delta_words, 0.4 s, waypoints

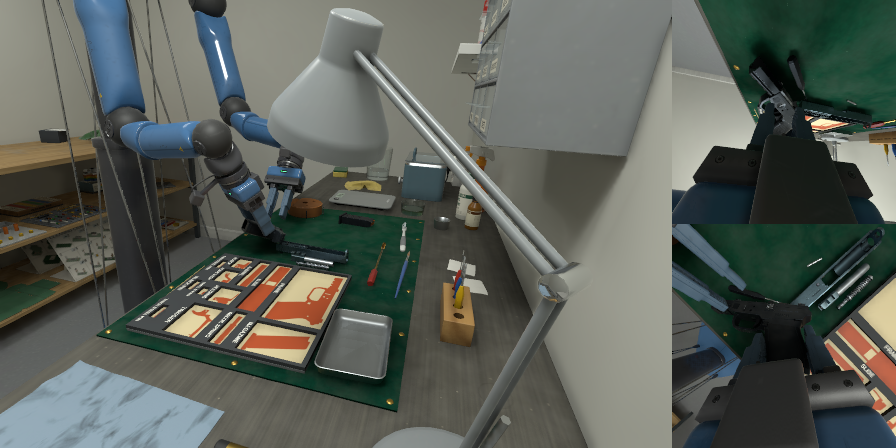R -161 300 799, 34 89 29, 64 1 -77, 55. L -140 304 903, -17 76 -63, 97 1 -25, 28. Base. Camera 374, 2 34 94, 100 -5 0

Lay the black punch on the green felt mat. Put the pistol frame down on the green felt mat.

R left 21 up 4 away 40 tipaway 1 cw 10 close 10 L right 48 up 53 away 41 tipaway 0 open 2 B500500500
